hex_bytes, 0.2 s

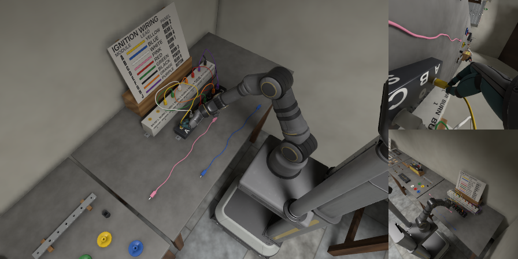R -52 937 610, -78 55 29, -36 -2 -93, 0, tips 11 33 105, 14 46 106, 6 37 57. Base. Camera 1873, 1 85 52, 100 -1 0

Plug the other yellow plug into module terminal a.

8457F482A800800800FFF8008008008008008008008007EC800800800
